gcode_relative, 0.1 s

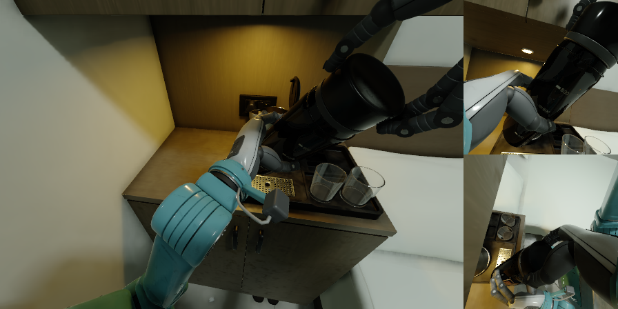R 380 -101 364, 43 37 -82, -37 -76 -54, 75, tips 16 3 124, 21 93 126, 4 93 125. L 445 -51 240, 54 -76 -36, -80 -31 -52, 73, tips 10 -4 124, 21 -91 126, 4 -93 125. Camera 164 13 430, 77 12 -63, 16 -99 0

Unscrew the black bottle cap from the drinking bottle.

T1 G91 G1 X0.0 Y0.5 Z0.0 A-5.1 B-3.3 C9.1 S67.5
T1 M100 (thumb) -0.4 -4.2 0.0
T1 M100 (index) 0.0 -0.9 0.0
T1 M100 (middle) 0.0 -1.4 0.0
T2 G91 G1 X0.4 Y0.3 Z-0.2 A1.3 B1.2 C-2.5 S58.3
